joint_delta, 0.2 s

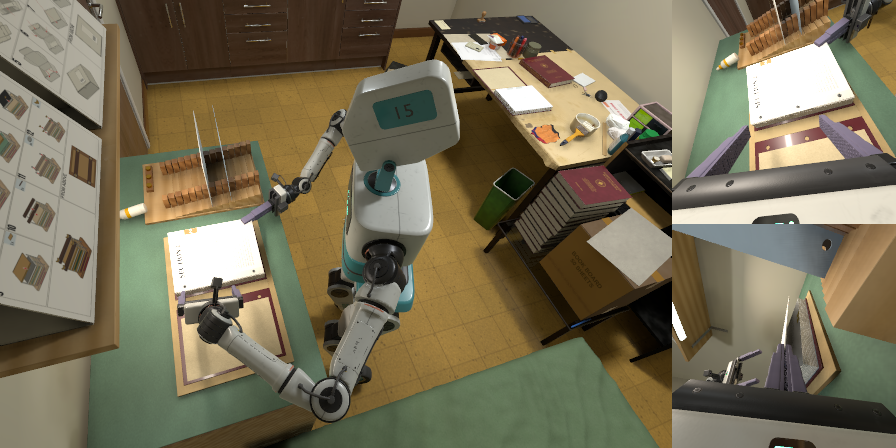R joints 43 59 -88 115 -88 -27 45, 481 -74 69, 69 72 -5, 5 -12 -99, 2. L joints 59 69 -57 101 -73 59 -53, 520 236 124, 32 -62 -71, -94 -31 -15, 128. Torso joints 375. Base. Camera 243 693 1151, -6 -59 -80, -99 -5 12

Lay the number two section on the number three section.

R498500499498490495509498 L500500500500500500500500 B500500500
